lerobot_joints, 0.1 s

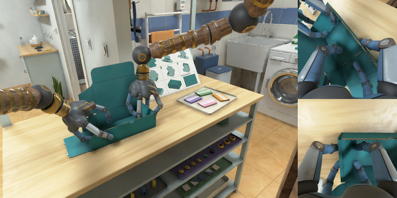R joints 37 51 -105 85 52 -74 16, 615 -91 901, -1 3 -100, 74 67 1, 69, tips 0 -44 179, 44 1 179, 0 44 179, -44 1 179. L joints 57 47 -105 75 96 -53 7, 620 117 907, -2 -69 -73, -100 4 -1, 145, tips 0 71 179, 35 0 179, 1 -94 182, -42 0 178. Torso joints 623. Base. Camera -68 329 1377, 75 -49 -44, -57 -82 -4
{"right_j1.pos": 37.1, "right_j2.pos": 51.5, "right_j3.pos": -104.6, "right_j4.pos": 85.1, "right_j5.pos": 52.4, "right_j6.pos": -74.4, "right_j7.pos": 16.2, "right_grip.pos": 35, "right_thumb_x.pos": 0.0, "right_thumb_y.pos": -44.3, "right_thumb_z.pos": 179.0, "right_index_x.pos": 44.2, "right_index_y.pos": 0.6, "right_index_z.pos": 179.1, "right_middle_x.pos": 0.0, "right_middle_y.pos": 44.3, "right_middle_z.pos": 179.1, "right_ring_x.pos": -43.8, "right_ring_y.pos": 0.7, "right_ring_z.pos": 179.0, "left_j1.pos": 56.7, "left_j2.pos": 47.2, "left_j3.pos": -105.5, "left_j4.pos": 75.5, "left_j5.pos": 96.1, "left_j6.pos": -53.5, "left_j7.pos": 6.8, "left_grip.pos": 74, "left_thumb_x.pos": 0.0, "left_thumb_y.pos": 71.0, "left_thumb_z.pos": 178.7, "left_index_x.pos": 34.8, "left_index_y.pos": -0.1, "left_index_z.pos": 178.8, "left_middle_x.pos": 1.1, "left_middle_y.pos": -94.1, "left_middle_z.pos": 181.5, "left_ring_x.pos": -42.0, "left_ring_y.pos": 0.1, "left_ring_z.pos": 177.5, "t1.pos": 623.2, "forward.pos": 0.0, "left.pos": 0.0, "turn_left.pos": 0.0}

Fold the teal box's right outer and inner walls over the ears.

{"right_j1.pos": 36.1, "right_j2.pos": 51.5, "right_j3.pos": -104.7, "right_j4.pos": 84.5, "right_j5.pos": 51.7, "right_j6.pos": -74.9, "right_j7.pos": 16.8, "right_grip.pos": 35, "right_thumb_x.pos": 0.0, "right_thumb_y.pos": -44.1, "right_thumb_z.pos": 179.0, "right_index_x.pos": 45.1, "right_index_y.pos": -0.4, "right_index_z.pos": 179.1, "right_middle_x.pos": 0.0, "right_middle_y.pos": 44.4, "right_middle_z.pos": 179.2, "right_ring_x.pos": -43.4, "right_ring_y.pos": 0.7, "right_ring_z.pos": 178.9, "left_j1.pos": 56.7, "left_j2.pos": 46.5, "left_j3.pos": -105.1, "left_j4.pos": 74.5, "left_j5.pos": 97.0, "left_j6.pos": -53.8, "left_j7.pos": 5.5, "left_grip.pos": 67, "left_thumb_x.pos": 0.0, "left_thumb_y.pos": 67.0, "left_thumb_z.pos": 179.7, "left_index_x.pos": 35.0, "left_index_y.pos": -0.1, "left_index_z.pos": 179.1, "left_middle_x.pos": 0.4, "left_middle_y.pos": -87.7, "left_middle_z.pos": 182.7, "left_ring_x.pos": -45.4, "left_ring_y.pos": 0.1, "left_ring_z.pos": 179.5, "t1.pos": 622.8, "forward.pos": 0.2, "left.pos": 0.1, "turn_left.pos": 0.0}
